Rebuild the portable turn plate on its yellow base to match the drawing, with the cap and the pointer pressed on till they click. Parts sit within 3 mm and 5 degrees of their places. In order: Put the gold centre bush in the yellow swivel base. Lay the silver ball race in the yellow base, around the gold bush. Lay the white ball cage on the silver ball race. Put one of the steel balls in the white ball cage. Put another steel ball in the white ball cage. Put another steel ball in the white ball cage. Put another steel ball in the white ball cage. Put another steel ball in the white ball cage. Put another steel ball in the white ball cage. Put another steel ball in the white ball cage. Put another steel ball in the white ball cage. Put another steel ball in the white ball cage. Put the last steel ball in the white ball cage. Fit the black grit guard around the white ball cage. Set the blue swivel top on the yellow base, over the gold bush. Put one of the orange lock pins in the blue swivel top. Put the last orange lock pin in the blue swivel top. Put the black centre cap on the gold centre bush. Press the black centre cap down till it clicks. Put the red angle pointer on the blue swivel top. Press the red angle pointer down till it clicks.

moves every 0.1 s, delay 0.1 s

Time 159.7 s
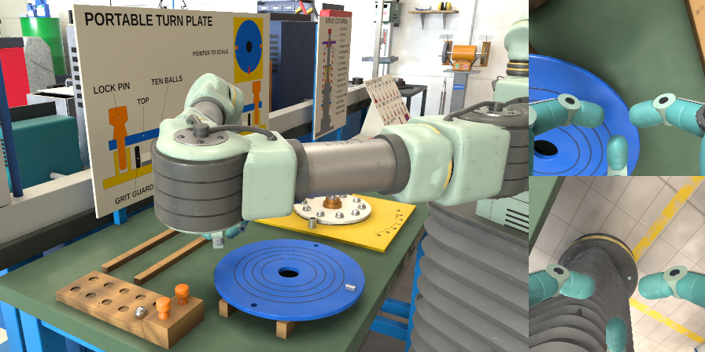C518 R646562519500600500589500455040t500472633i524514633m476513633e715517514 L475587425501600501411501547024t500520632i517490632m482490632e484535353

L456498442
L457499442499498500500
L460502446
L465505452
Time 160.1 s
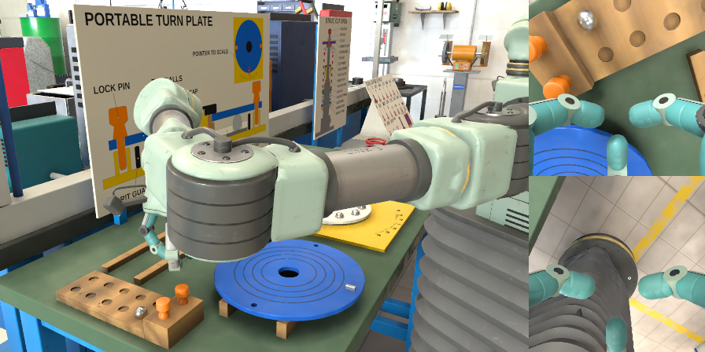C518 R646562519500600500589500455040t500472633i524514633m476513633e715517514 L462587409501600500411501545024t500520632i517490632m482490632e488535344

L475510465500499501500
L484514478
L493512489
hold
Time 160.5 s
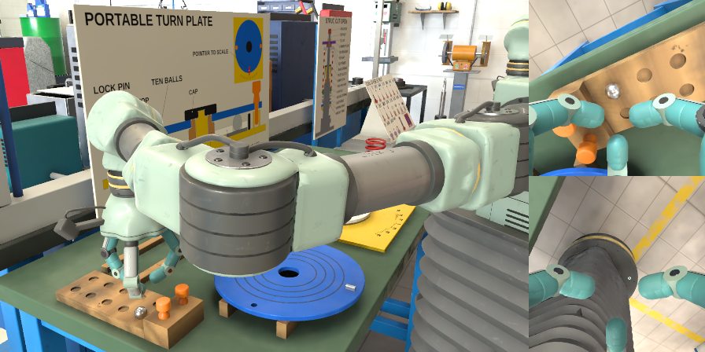C518 R646562519500600500589500455040t500472633i524514633m476513633e715517514 L452591396501600500410501544024t500520632i517490632m482490632e492535338

hold
hold
hold
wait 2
L502498501
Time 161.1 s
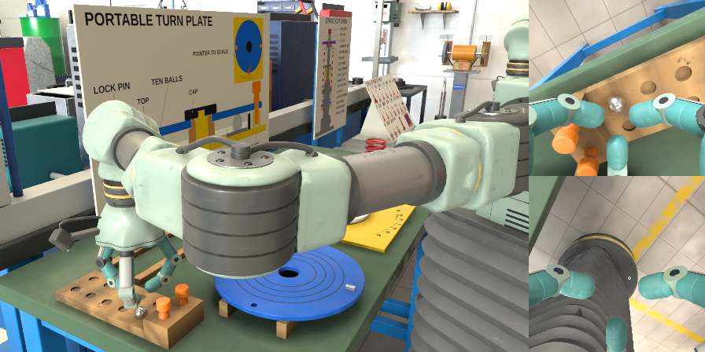C518 R646562519500600500589500455040t500472633i524514633m476513633e715517514 L452592395501600500410501544024t500520632i517490632m482490632e492535338

hold
hold
L502498500
hold
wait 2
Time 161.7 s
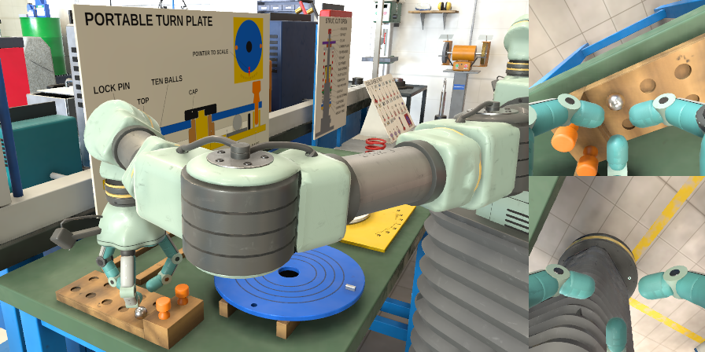C518 R646562519500600500589500455040t500472633i524514633m476513633e715517514 L452592396501600500410501544024t500520632i517490632m482490632e492535338

L501503499
L501509499
L501516499
L500521499
Re498500501 L501520499e499505502
